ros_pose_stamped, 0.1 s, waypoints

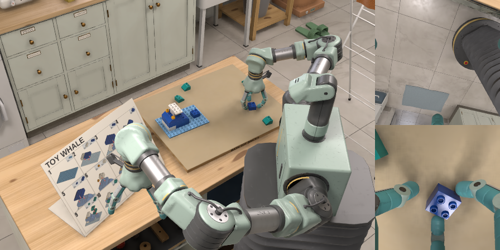R 169 -564 919, 0 0 -100, -28 96 0, 50, tips 0 -33 146, 29 16 147, -28 17 147. L 507 219 1199, 0 0 -100, 0 -100 0, 142, tips 0 82 147, 71 -41 147, -71 -41 147. Base. Camera 300 1015 2253, 7 -73 -68, -99 -10 1
right_pose: {position: {x: 0.1693, y: -0.5643, z: 0.9195}, orientation: {x: 0.144, y: -0.990, z: 0.002, w: 0.002}}
right_gripper: {position: 0.0497}
right_thumb: {thumb_x: 0.0000, thumb_y: -0.0330, thumb_z: 0.1465}
right_index: {index_x: 0.0285, index_y: 0.0163, index_z: 0.1465}
right_middle: {middle_x: -0.0282, middle_y: 0.0167, middle_z: 0.1469}
left_pose: {position: {x: 0.5072, y: 0.2194, z: 1.1990}, orientation: {x: -1.000, y: 0.000, z: 0.001, w: 0.000}}
left_gripper: {position: 0.1421}
left_thumb: {thumb_x: 0.0000, thumb_y: 0.0820, thumb_z: 0.1466}
left_index: {index_x: 0.0711, index_y: -0.0411, index_z: 0.1465}
left_middle: {middle_x: -0.0711, middle_y: -0.0410, middle_z: 0.1465}
base: {forward: 0.0000, left: 0.0000, turn_left: 0.000}

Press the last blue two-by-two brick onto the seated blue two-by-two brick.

right_pose: {position: {x: 0.1685, y: -0.5643, z: 0.9200}, orientation: {x: 0.140, y: -0.990, z: 0.000, w: 0.002}}
right_gripper: {position: 0.0437}
right_thumb: {thumb_x: 0.0000, thumb_y: -0.0290, thumb_z: 0.1465}
right_index: {index_x: 0.0245, index_y: 0.0143, index_z: 0.1465}
right_middle: {middle_x: -0.0242, middle_y: 0.0137, middle_z: 0.1469}
left_pose: {position: {x: 0.5081, y: 0.2194, z: 1.1989}, orientation: {x: -1.000, y: 0.000, z: 0.000, w: 0.000}}
